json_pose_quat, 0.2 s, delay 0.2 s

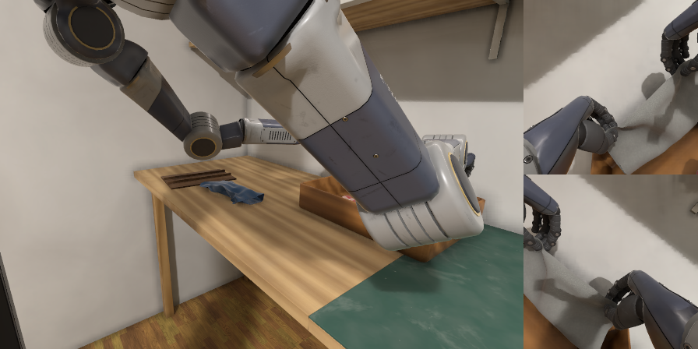R 789 -107 868, 54 14 -83, 80 20 56, 1, tips 16 41 122, 21 57 124, 4 58 125, -13 54 122, -27 57 109. L 789 86 868, 54 -14 -83, -81 20 -56, 0, tips 16 -42 122, 21 -57 125, 4 -56 124, -13 -53 121, -28 -55 109. Base. Camera 25 -390 1070, 56 78 -27, 81 -58 1
{"right": {"position": [0.789, -0.107, 0.868], "rotation": [0.178, 0.588, 0.754, 0.233], "gripper": 0.001, "thumb": [0.016, 0.041, 0.122], "index": [0.021, 0.057, 0.124], "middle": [0.004, 0.058, 0.125], "ring": [-0.013, 0.054, 0.122], "little": [-0.027, 0.057, 0.109]}, "left": {"position": [0.789, 0.086, 0.868], "rotation": [0.178, -0.588, 0.754, -0.231], "gripper": 0.000, "thumb": [0.016, -0.042, 0.122], "index": [0.021, -0.057, 0.125], "middle": [0.004, -0.056, 0.124], "ring": [-0.013, -0.053, 0.121], "little": [-0.028, -0.055, 0.109]}, "base": [0.000, 0.000, 0.000]}

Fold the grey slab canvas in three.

{"right": {"position": [0.765, -0.107, 0.860], "rotation": [0.169, 0.591, 0.758, 0.219], "gripper": 0.000, "thumb": [0.016, 0.046, 0.120], "index": [0.021, 0.055, 0.123], "middle": [0.004, 0.056, 0.124]}, "left": {"position": [0.765, 0.087, 0.859], "rotation": [0.168, -0.591, 0.758, -0.220], "thumb": [0.017, -0.048, 0.120], "index": [0.021, -0.053, 0.123], "middle": [0.004, -0.055, 0.123]}}
